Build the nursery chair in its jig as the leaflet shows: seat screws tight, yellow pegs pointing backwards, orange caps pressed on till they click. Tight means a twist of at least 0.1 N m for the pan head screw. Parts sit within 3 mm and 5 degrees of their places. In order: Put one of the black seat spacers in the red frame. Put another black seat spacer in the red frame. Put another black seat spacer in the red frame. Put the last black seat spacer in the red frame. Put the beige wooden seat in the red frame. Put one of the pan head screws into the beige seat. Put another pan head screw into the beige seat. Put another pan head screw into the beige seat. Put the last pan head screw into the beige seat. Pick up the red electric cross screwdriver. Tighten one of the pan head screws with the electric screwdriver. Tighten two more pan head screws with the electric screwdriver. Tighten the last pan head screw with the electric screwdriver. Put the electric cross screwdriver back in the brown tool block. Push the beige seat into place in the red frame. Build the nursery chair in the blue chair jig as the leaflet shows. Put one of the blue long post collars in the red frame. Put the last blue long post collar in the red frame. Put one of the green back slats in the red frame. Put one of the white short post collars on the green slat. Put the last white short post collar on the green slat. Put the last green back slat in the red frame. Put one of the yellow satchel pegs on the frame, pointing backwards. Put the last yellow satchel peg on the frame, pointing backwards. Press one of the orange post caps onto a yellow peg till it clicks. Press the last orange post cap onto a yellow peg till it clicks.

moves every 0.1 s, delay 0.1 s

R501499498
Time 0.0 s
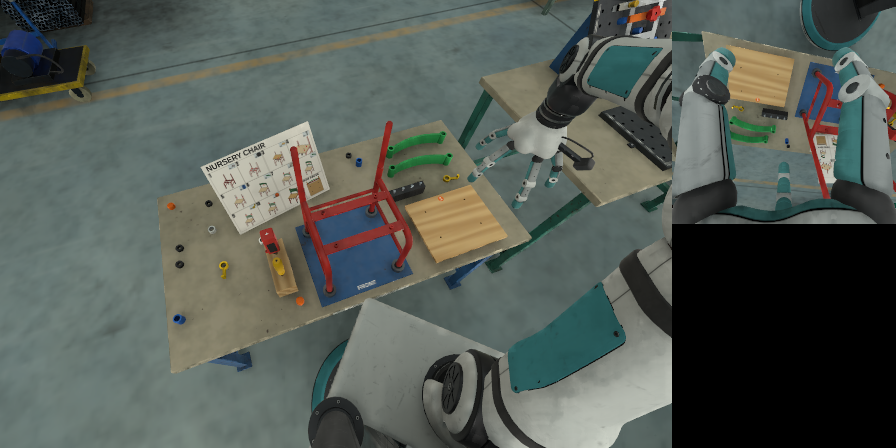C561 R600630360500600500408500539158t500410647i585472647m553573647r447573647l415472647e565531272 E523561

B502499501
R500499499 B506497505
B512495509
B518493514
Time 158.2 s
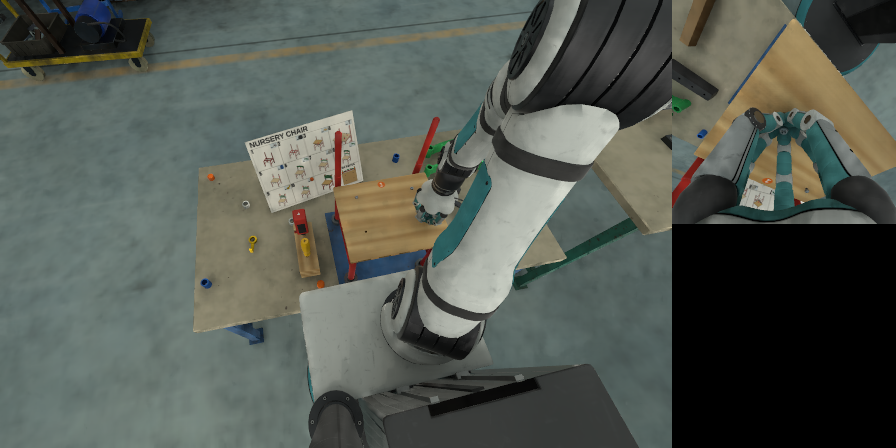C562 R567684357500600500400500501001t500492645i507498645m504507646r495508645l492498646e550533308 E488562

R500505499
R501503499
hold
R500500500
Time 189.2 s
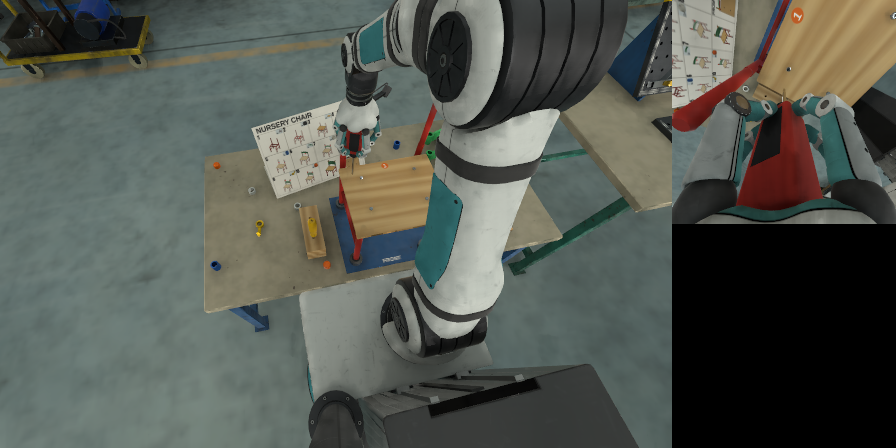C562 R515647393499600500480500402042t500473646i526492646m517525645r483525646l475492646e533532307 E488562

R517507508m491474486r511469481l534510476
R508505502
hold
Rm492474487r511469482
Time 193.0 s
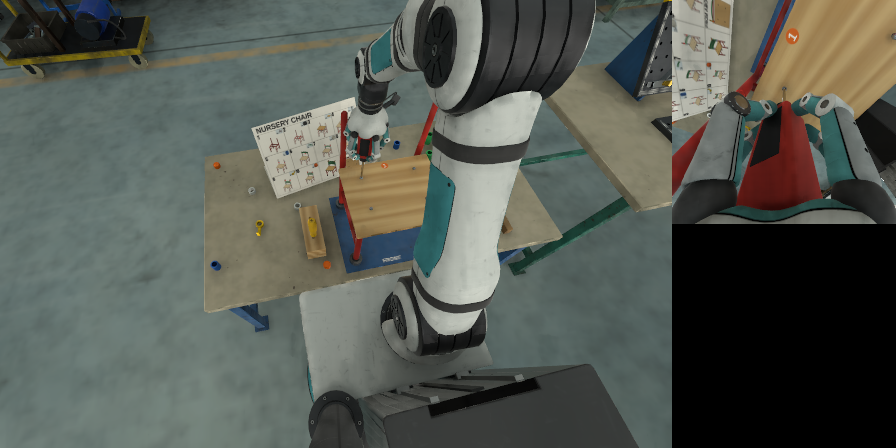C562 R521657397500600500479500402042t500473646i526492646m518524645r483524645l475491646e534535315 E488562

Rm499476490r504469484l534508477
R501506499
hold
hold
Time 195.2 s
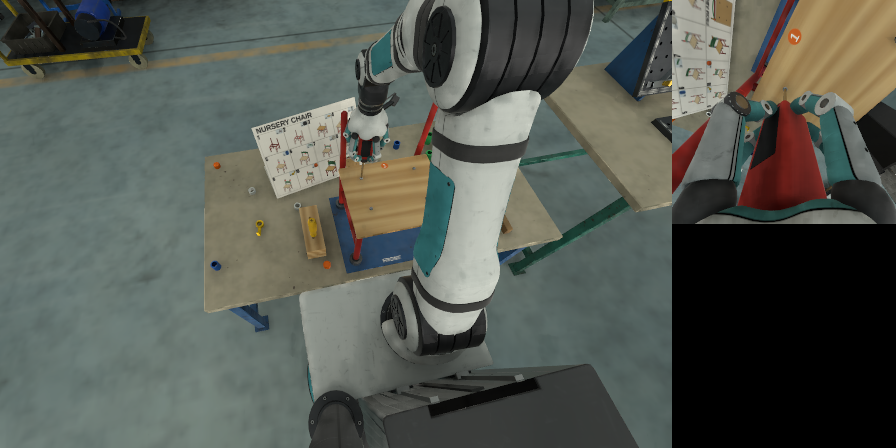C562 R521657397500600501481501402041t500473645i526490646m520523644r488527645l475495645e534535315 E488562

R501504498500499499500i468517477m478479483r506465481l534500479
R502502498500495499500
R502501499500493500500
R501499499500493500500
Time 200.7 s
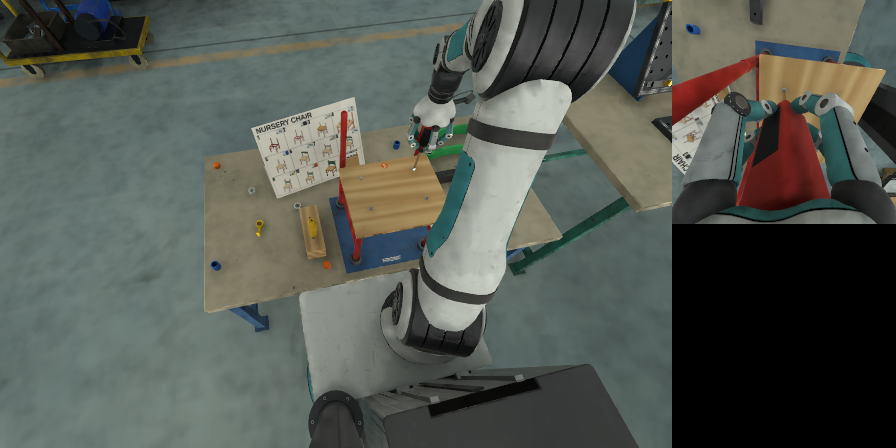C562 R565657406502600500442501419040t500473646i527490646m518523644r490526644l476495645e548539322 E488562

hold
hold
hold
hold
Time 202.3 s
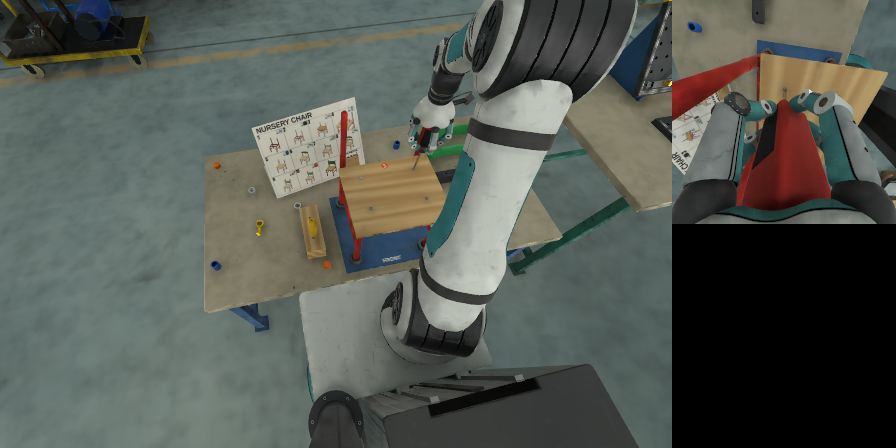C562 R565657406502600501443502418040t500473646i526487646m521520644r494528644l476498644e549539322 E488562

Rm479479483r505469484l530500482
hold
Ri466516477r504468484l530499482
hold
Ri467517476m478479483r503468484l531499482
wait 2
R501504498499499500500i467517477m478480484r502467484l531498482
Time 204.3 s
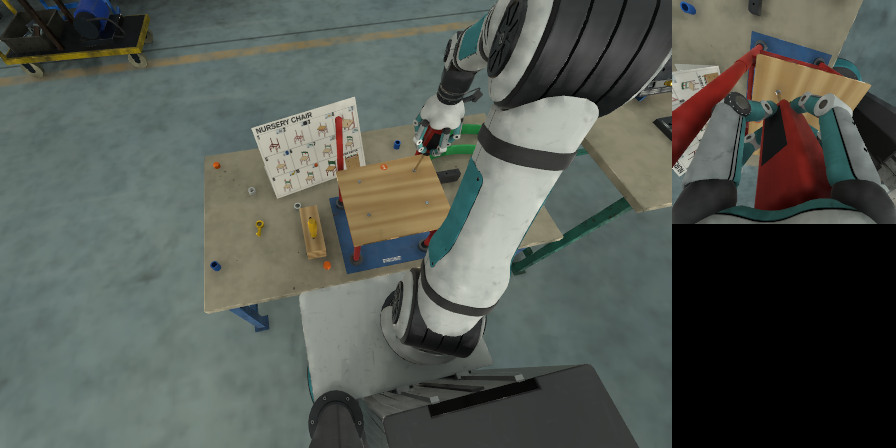C562 R567649394500600501452501412040t500473646i527489648m516523645r492527645l475497645e548533308 E488562

R512489453499509500500
R506513468498506500500i466511476m489477485r511472481l531507479
R503520485
R501514495499501500500
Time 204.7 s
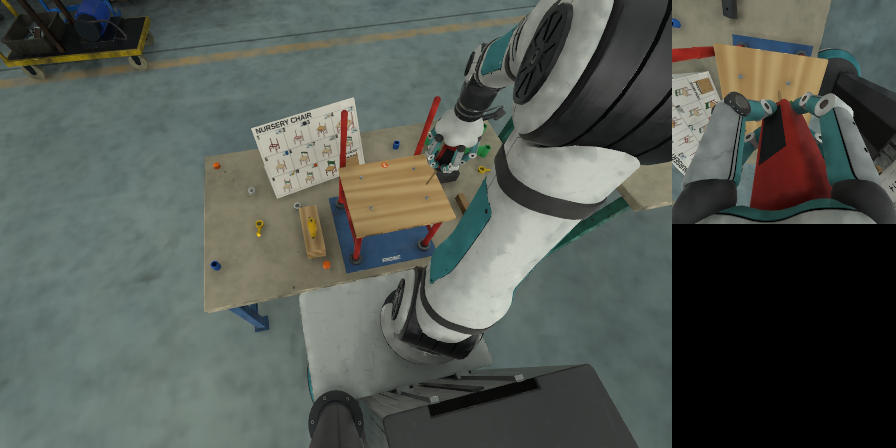C562 R571646378500600501442501418038t500472646i527491647m512523643r491525644l476495645e546529297 E488562

R500504498500501500500
hold
Ri466510477m490477486r512473482l531508479
hold
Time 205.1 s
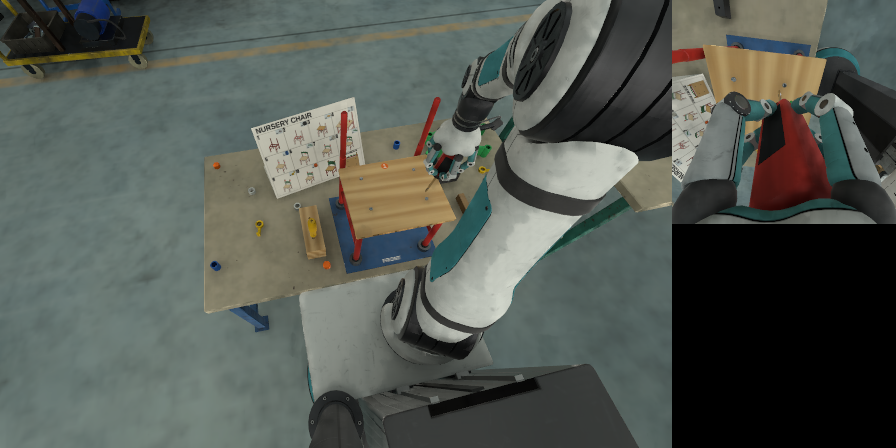C562 R571650376500600500441500419038t500472646i527490647m513523643r491525644l476495645e546529296 E488562

hold
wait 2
Rt500526485i465509477l531508479
hold
hold
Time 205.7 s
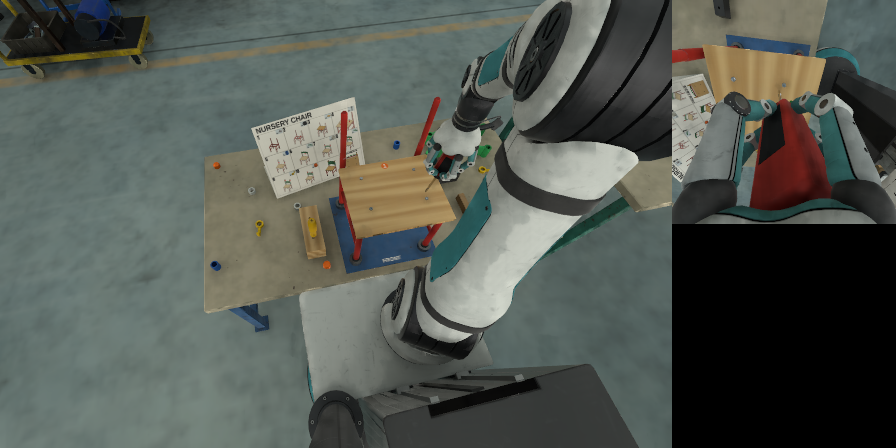C562 R571650376500600500441500419038t500472646i527490647m513522643r492525644l476496645e546529297 E488562

R502503498497500498500
R503507497495500495500m491476486l531509479
R502508498496500496500
R501506499
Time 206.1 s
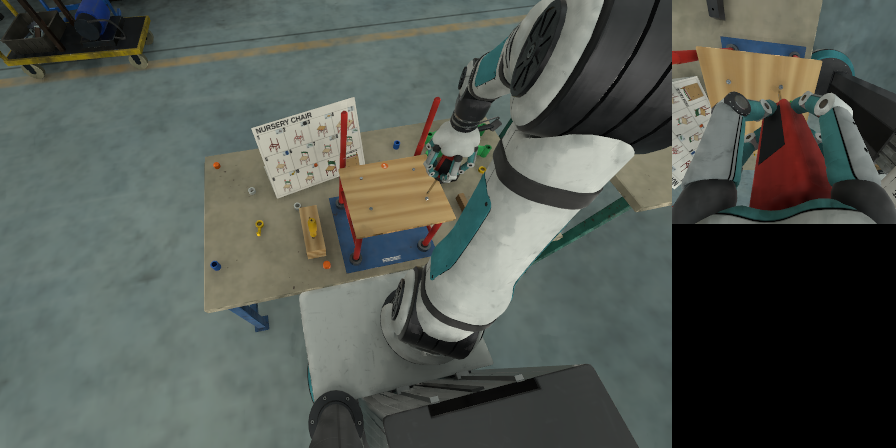C562 R572652376503600496441499419038t500472646i527490647m513522643r492525644l476496645e546530299 E488562

R501504499
R501503499
R500502499
R500502499
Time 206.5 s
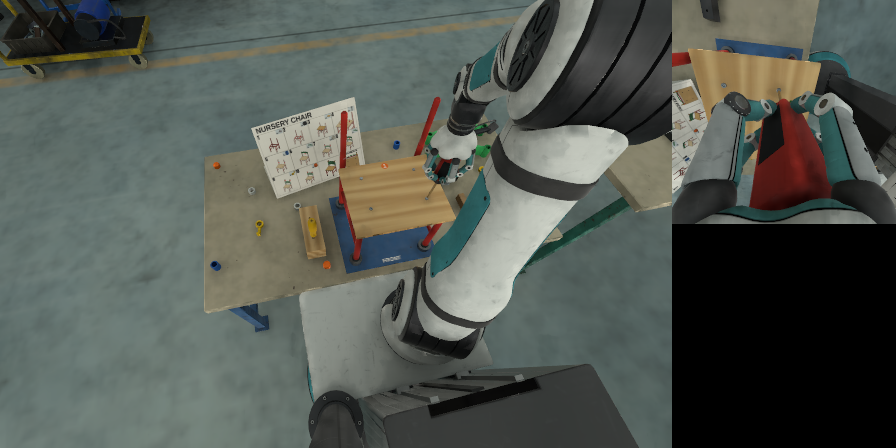C562 R572655376504600495441498419038t500472646i527489647m514522643r492526644l476496645e547530301 E488562

R500503499
R501504498
R501506498
R500507498
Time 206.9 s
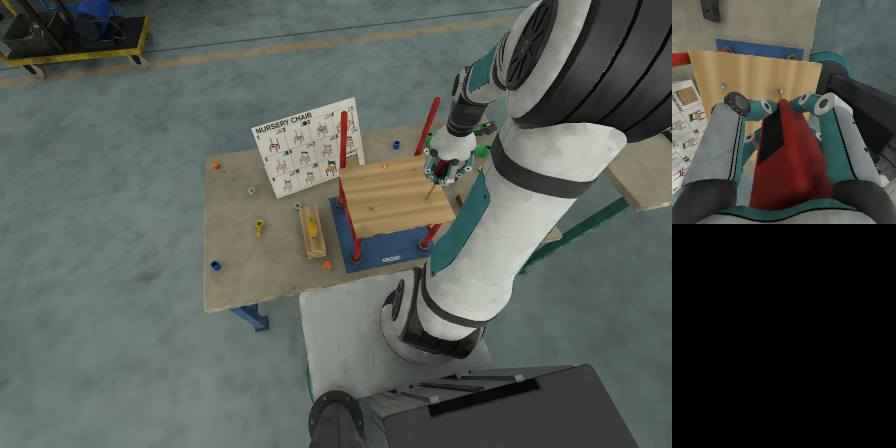C562 R572656376505600495441499419038t500472646i527489647m514522643r493526644l476497644e547530302 E488562

R500507498
hold
Rt500526484i465509477m490477487r509473484
R500507498
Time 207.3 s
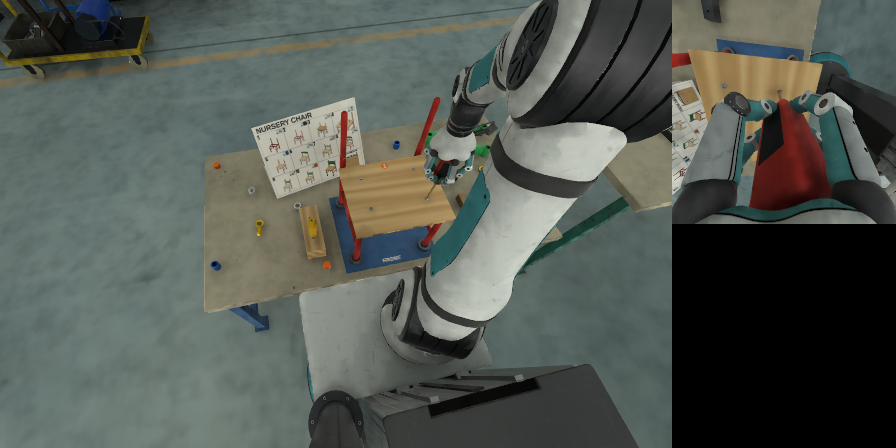C562 R572656376505600496441499419038t500472646i527489647m515522643r493526643l476497644e547530302 E488562

hold
R500507498
hold
hold
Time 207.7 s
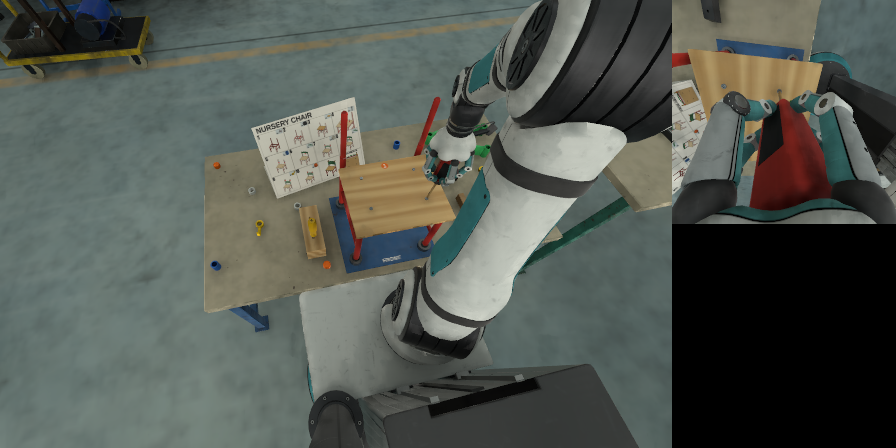C562 R572656376505600496441499419038t500472646i527489647m515522643r493526643l476497644e547530302 E488562

Rl531507479
hold
R500507498
hold
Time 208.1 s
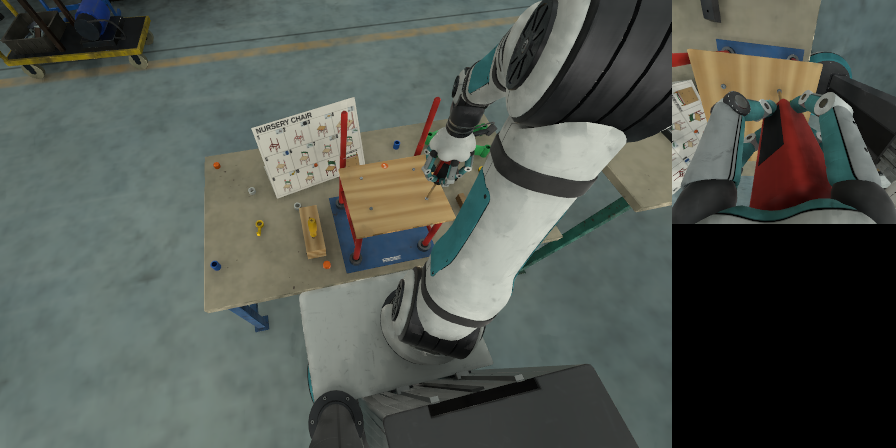C562 R572656376505600496441499419038t500472646i527489647m515522643r493526643l476497644e547530302 E488562

hold
hold
hold
Rr508473484l531506479
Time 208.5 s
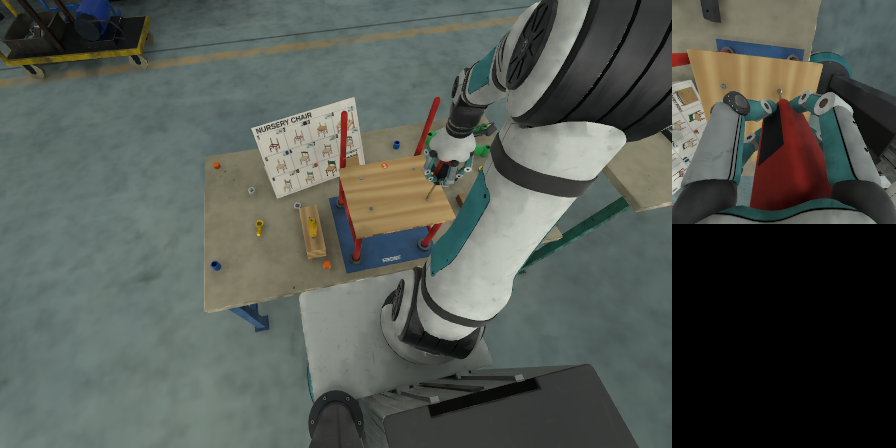C562 R572657376505600496441499419038t500472646i527489647m515522643r493526643l476497644e547531302 E488562

R501506499
hold
R500505498
hold
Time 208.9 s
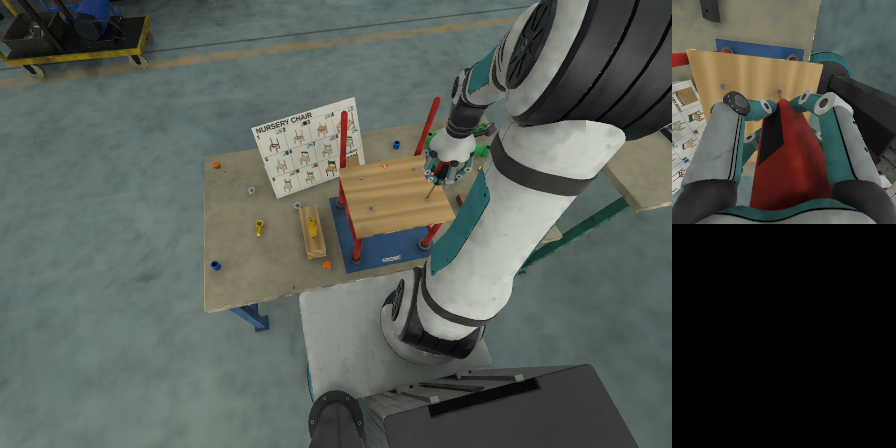C562 R572657376505600495441499419038t500472646i527489647m515522643r493526643l476497644e548531303 E488562

hold
hold
R500506499t500527484r507472484l531505479
hold
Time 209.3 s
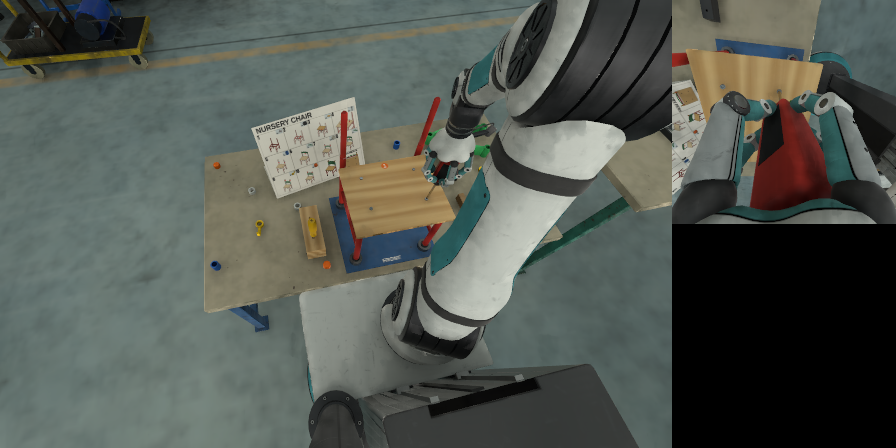C562 R572657376505600496441499419038t500472646i527488647m515522643r494526643l476497644e547531303 E488562

Ri466512477m488479487r505472485
R501505499m485480487r501470486l530500481
Ri466515477m482480486r499469486l530498481
hold
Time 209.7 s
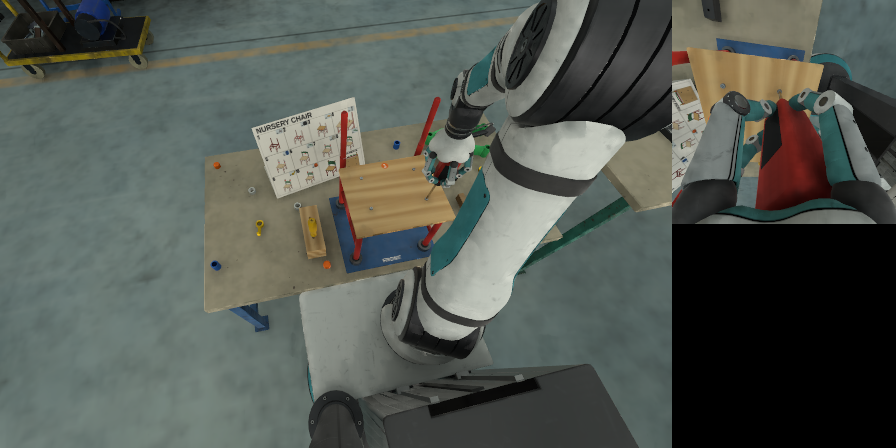C562 R572657376505600496443500418039t500473645i527486647m519520643r498527642l477500643e547531303 E488562

R501506499i466516478m482481487r498469486l531497481
hold
hold
R501504498499499500500t501526485i466517478m482481487r497468486l531495481
R501502498499495500500
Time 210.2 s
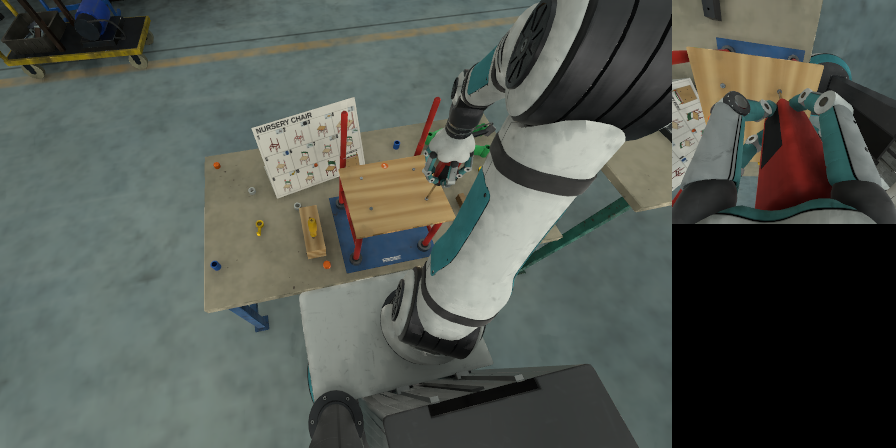C562 R572657376505600496444499417039t500473645i527487647m518521643r498527643l477500643e547531303 E488562

R501501499499493500500t501527484i466518477l532495480
R501499499500493500500
R500496499500495500500
R500493499
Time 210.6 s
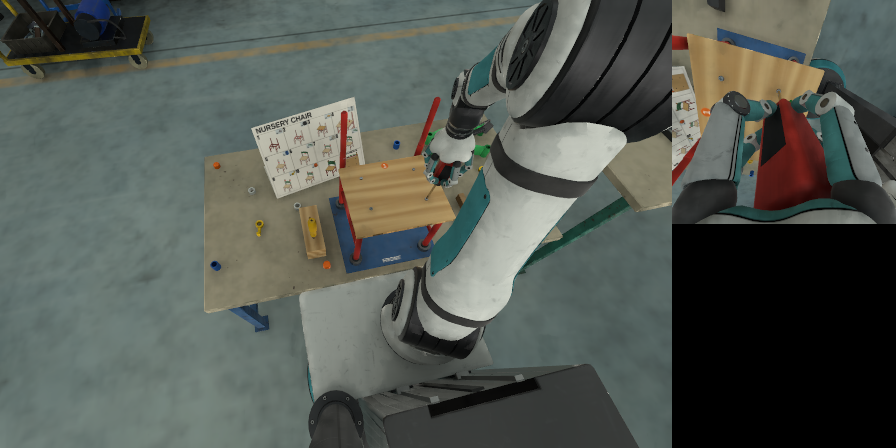C562 R572657376505600496454499411038t500473645i528489647m515522643r494526644l476497644e547530302 E488562

R499486500
R497479499500501500500
R486471496501499500500t500526486i466513477m486478485r510472482l531505480
R473467491501497500500
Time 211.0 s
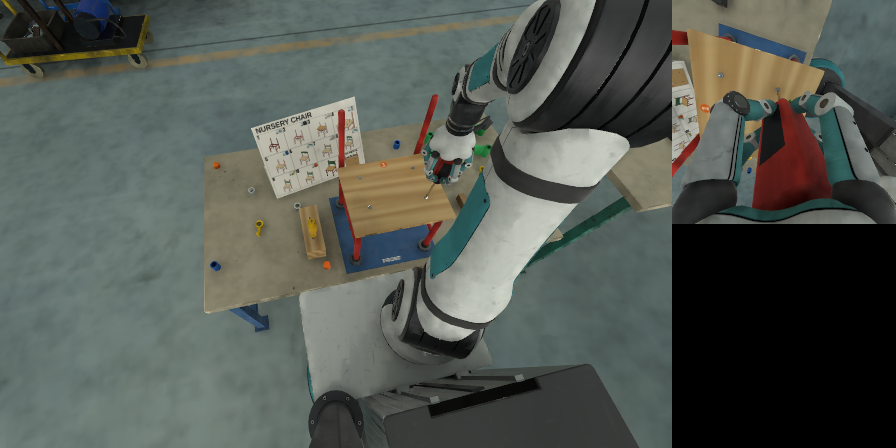C562 R570654375504600495456498410038t500472646i527490647m513522644r492525645l475496645e547530299 E488562

R459469488501494501500
R449483488501492502500
R445493490501491502500
R446498490501491502500
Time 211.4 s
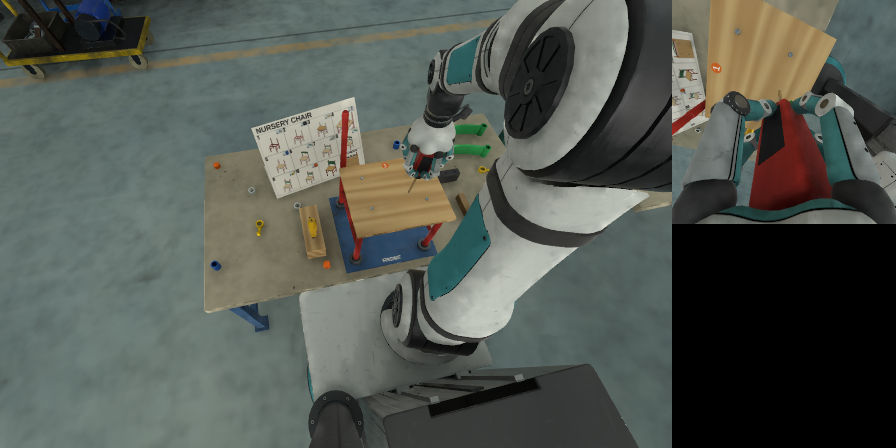C562 R552644372503600498466500406037t500472646i527491647m512523643r492525644l476496645e541527289 E488562

R449504489501491502500
R454509489500492503500i466511477m489477485
R467513492500495503500
R481514496500497502500
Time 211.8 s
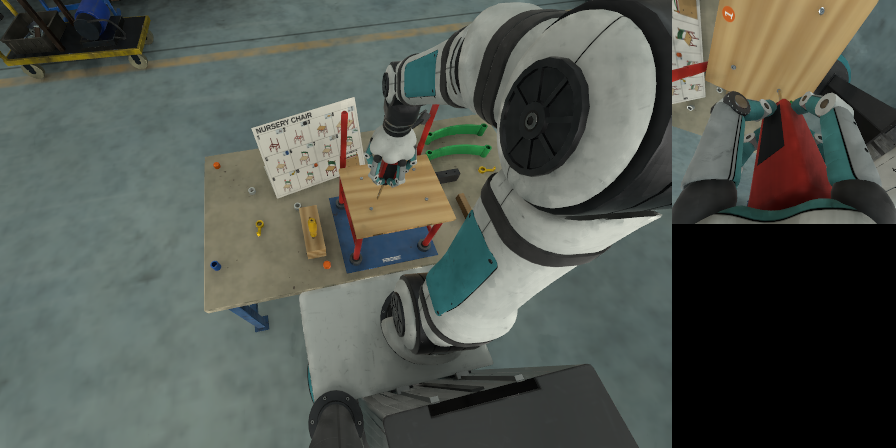C562 R531647367501600500478500403037t500472646i527491646m512523643r492525644l476496645e539527284 E488562

R492508497
R499502498
R501499499
hold
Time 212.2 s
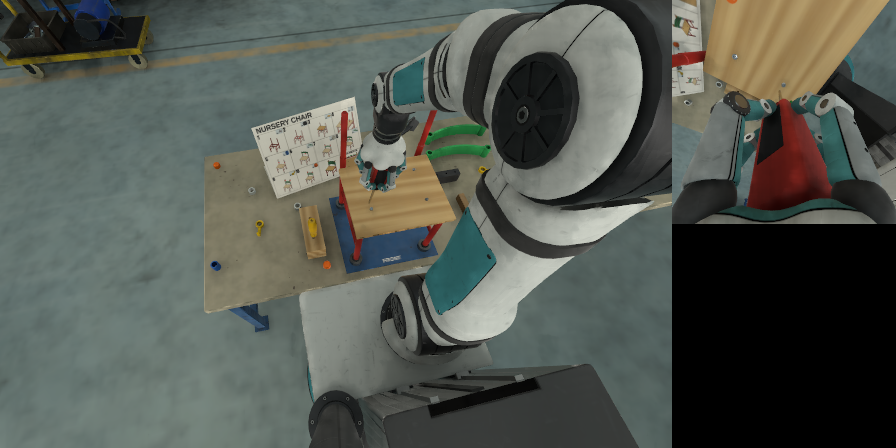C562 R528650367500600500479500402037t500472646i527490646m512522643r492525644l476496645e539527286 E488562

hold
Rt500526485i466511477m490477486
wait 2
R502503499499500497500
R503508499498500495500
R503509499499500496500
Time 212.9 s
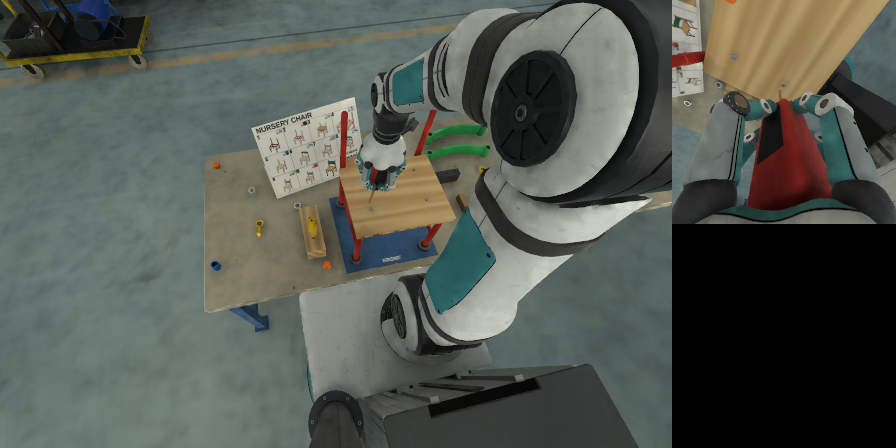C562 R528651367502600499479499402037t500472646i527490646m512522643r492525644l476496645e538527287 E488562

R502507499
R501505499
R501503499
R501502499
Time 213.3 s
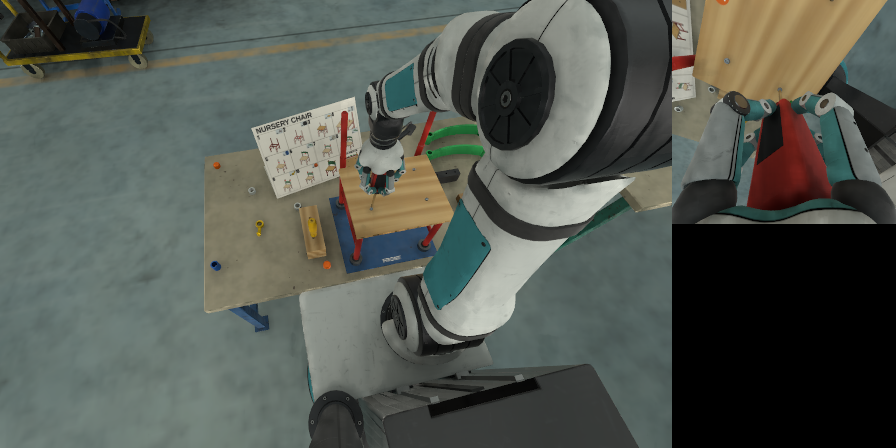C562 R528655367505600498479499402037t500472646i527490646m512522643r492525644l476496645e538527290 E488562

R501502499
R501503499
R501504499i465510477m491478487r509473483l532505479
R501506499
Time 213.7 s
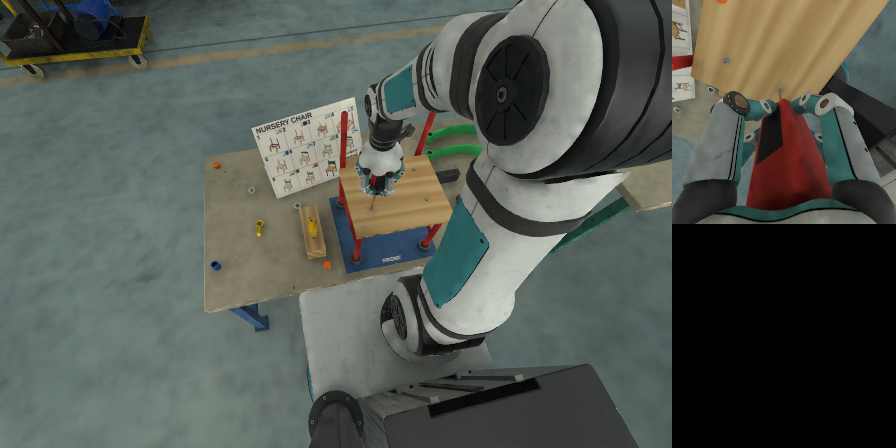C562 R528656367505600498479499402037t500472646i527490646m512522643r492525644l476496645e538527291 E488562

R501507499
R501508499
Ri466512477m488478486r510473483l531505480
hold
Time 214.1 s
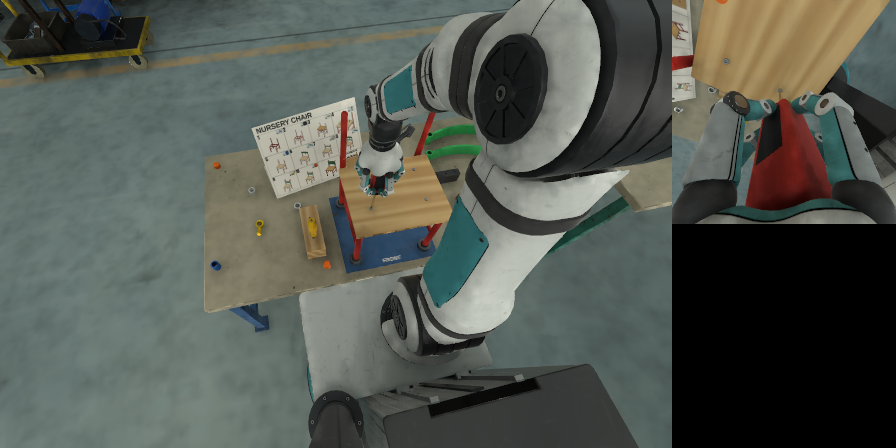C562 R528656367505600499479500402037t500472646i527490646m512522642r492525643l476496644e537528292 E488562

hold
hold
hold
hold
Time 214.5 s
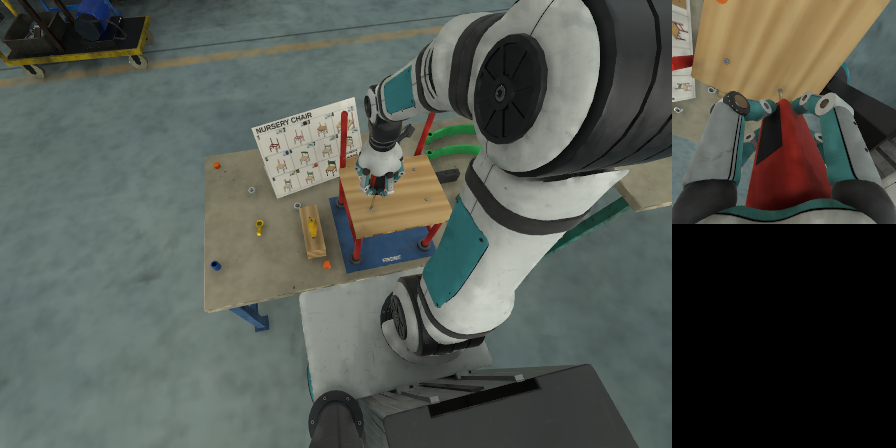C562 R528656367505600499479500402037t500472646i527490646m512522642r492525643l476496644e537528292 E488562

R501507499
hold
R502507499
hold
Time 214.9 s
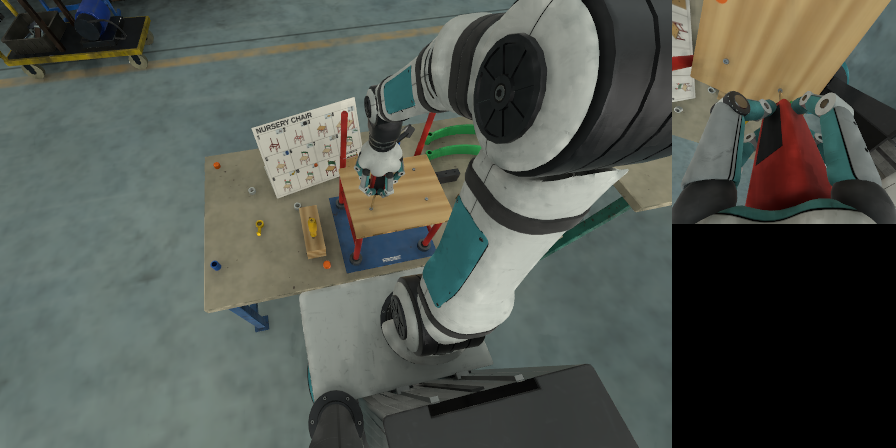C562 R528656367505600499479500402037t500472646i527490646m512522642r492525643l476496644e537528292 E488562

R501507499
hold
hold
hold
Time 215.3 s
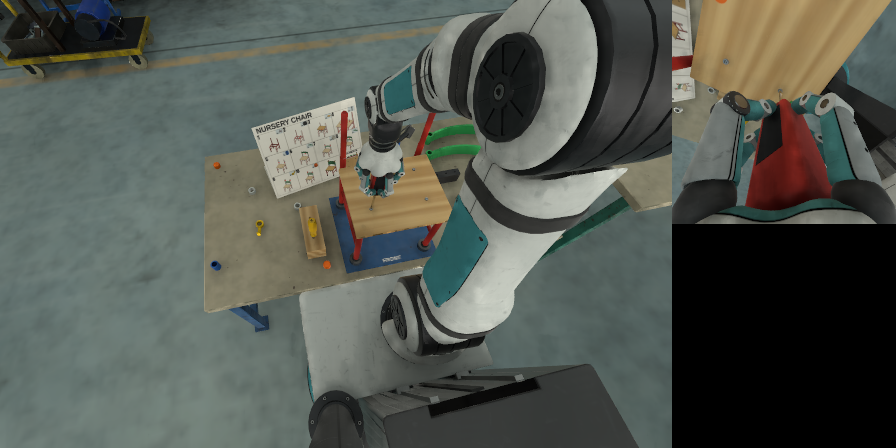C562 R528657367505600498479500402037t500472646i527490646m512522642r492525643l476496644e537528292 E488562

hold
R501506499
hold
R501506499
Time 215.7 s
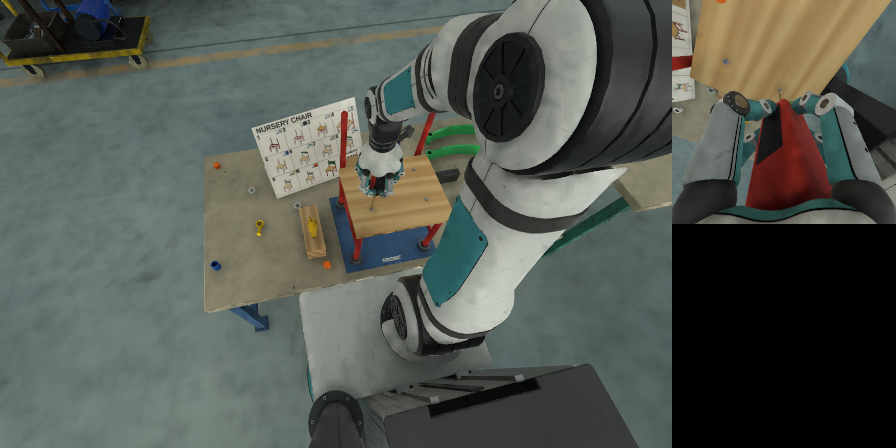C562 R528657367505600498479500402037t500472646i527490646m512522642r492525643l476496644e537528292 E488562

hold
R501506499
hold
R502506499
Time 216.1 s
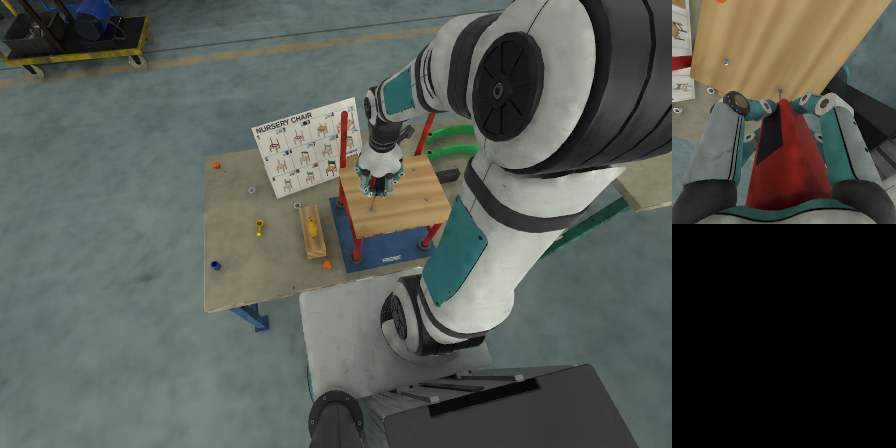C562 R528657367505600498479500402037t500472646i527490646m512522642r492525643l476496644e537528292 E488562

hold
R501506499i466514477m486479485r507472483l531503480
R501506500499501500500t500525486i467515477m483479484r504470483l531499481
hold
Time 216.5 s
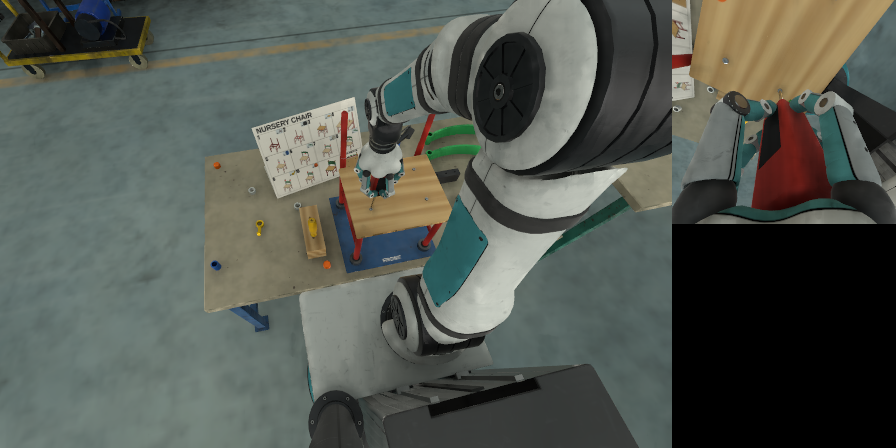C562 R528657367505600499481500402038t500473645i527488646m516521643r497527643l477500644e537528292 E488562

Ri467516477m482479484r502469484l530498482
hold
Ri467517477m482480484l531497482
hold
Ri467518477m481480484r501468484l531496482
hold
Ri467519477l531495482
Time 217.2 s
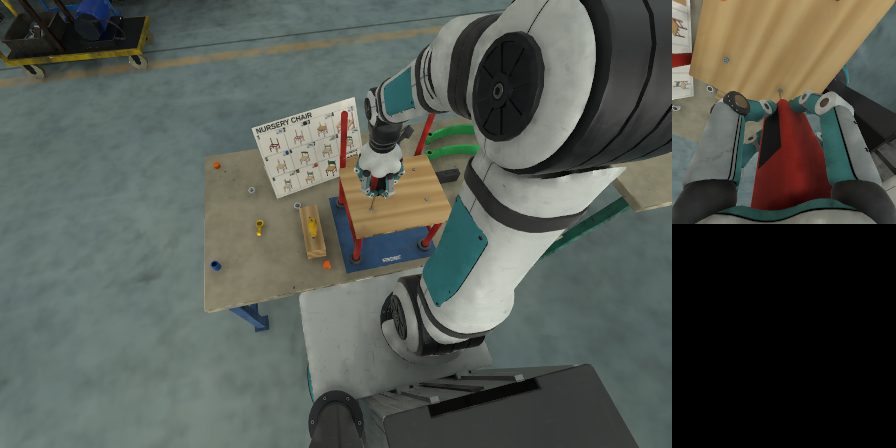C562 R528657367505600499482500402038t500473645i527489646m515522643r496527643l477499644e537528292 E488562

R501506499499502500500
R501504499499499500500m480480484r500467483l532494482
R501502499499496500500
R501501499500494500500
R501499500500493500500t501525486i467519476m482480484l532495481
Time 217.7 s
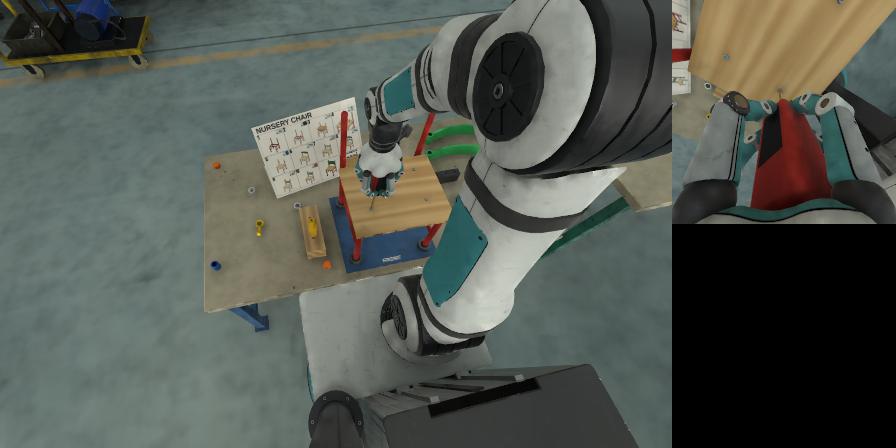C562 R528657367505600498487499401038t500473646i527490646m513522642r494526643l476498644e537528292 E488562

R501497500500495500500
R501493500
R500487500t501525486i468516477m486479485r506469482l533499479
R498481500
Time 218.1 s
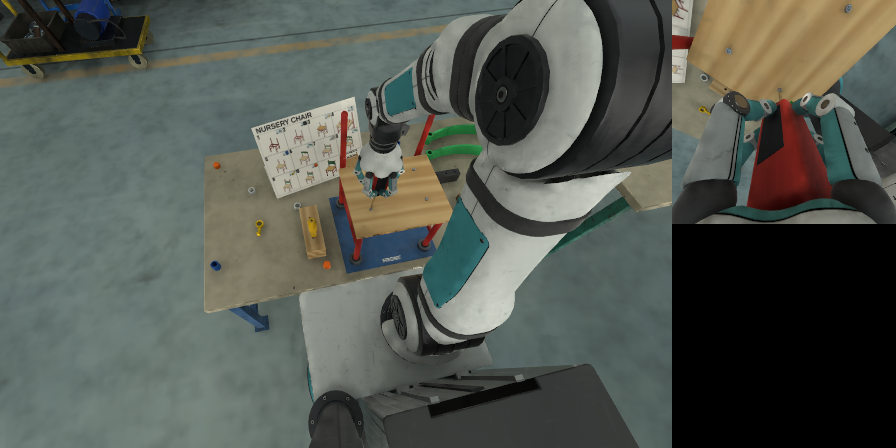C562 R528657366505600499496499400037t500472646i527492646m510523642r491525644l475495645e538527291 E488562

R489478501i466511477m490478486r511473482l532507479
R476478503
R462483507
R452489509499501501500
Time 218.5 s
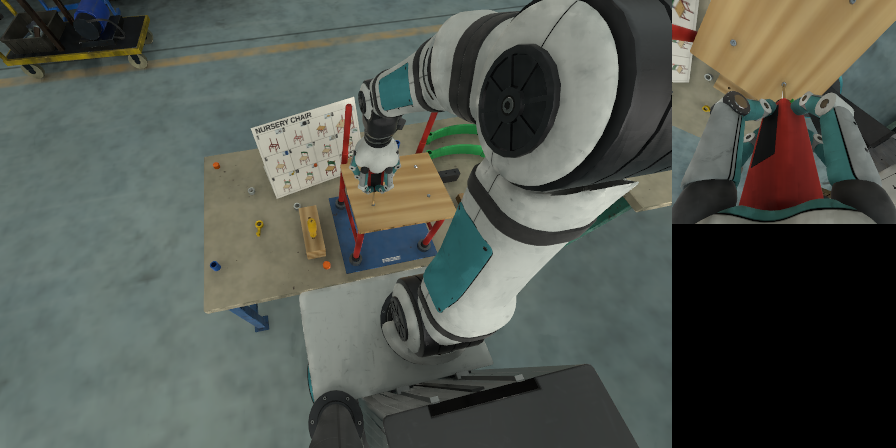C562 R524653367506600499496500400037t500471646i526490646m511522643r492525644l475496646e537527288 E488562

R449499510499500502500
R450509511500500504500t500528484i466514479l532504478
R454524514501499506500
R458537518502497509500
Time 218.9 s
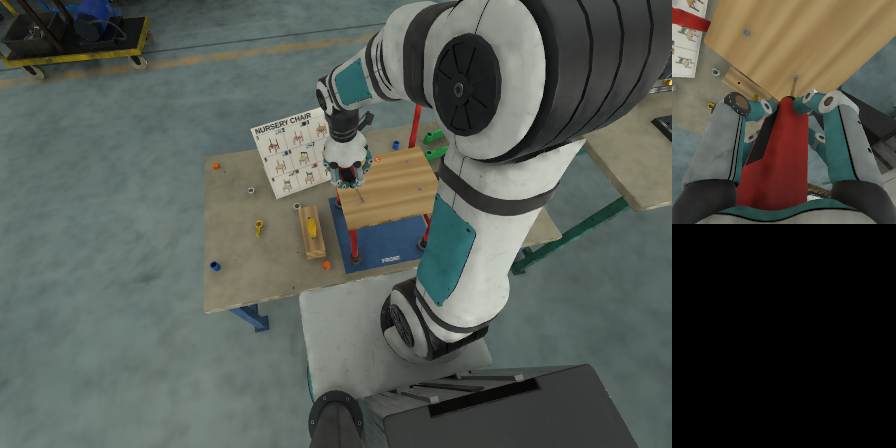C562 R506654372511599498496498400038t500474646i530492644m513524643r496527643l477499645e530530299 E488562

R463551519502496512500t500522487m487474485l528501480
R466562520502496514500i456505481r501468486l524501483
R498502505500500502500
R499501504501500501500
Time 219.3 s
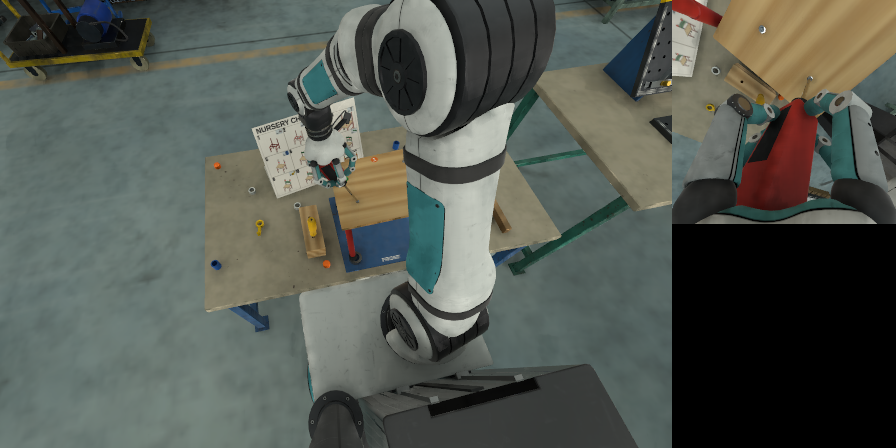C562 R498658377517598496497496400041t500479643i539498643m514530643r501530640l484500642e523534310 E488562

hold
R499504502
hold
Ri459501478m495472485l524509482
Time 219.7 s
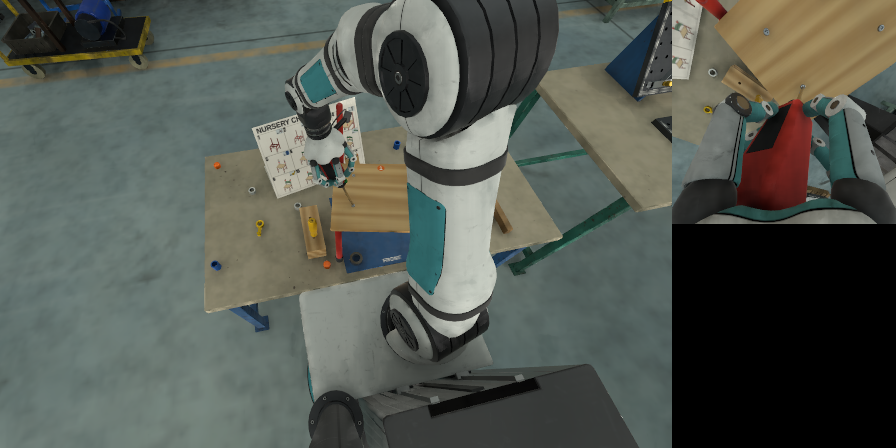C562 R499657375519598494495495400038t500475645i534502645m505528643r493526642l482493643e524533308 E488562

Rm496475487r510474485
hold
R502497498501499501500
Rt500525485i461504477r509474485l527509481
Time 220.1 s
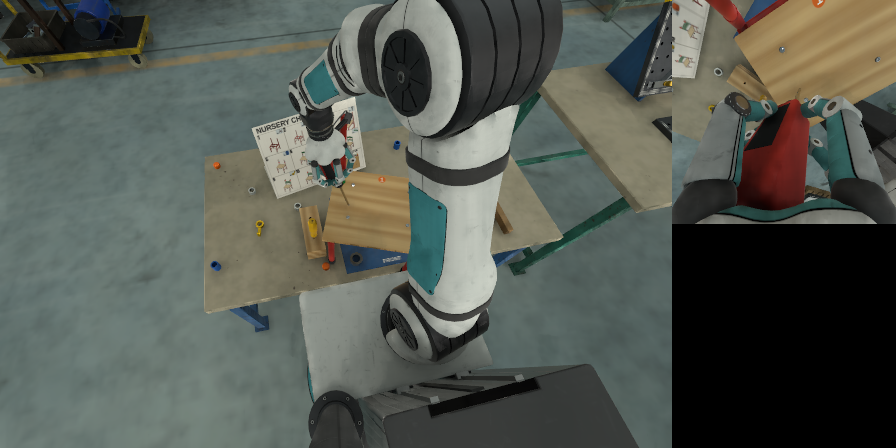C562 R498658376516599496497497400037t500473646i533500646m504526642r492524643l480493644e525533306 E488562

hold
R501496499
R501488499
R502480498
